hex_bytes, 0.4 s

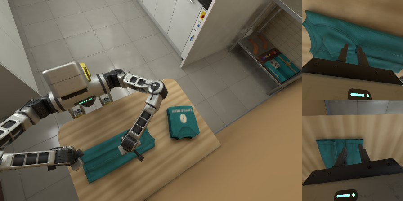R -278 903 35, 0 100 -1, -67 0 74, 35. L -12 908 98, 0 100 0, -86 0 -50, 28. Base. Camera 1768, 11 91 41, 99 -12 0

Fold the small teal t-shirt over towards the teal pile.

7DE82E8378087FD47DAD98409FE81F8077FB803B80800800800
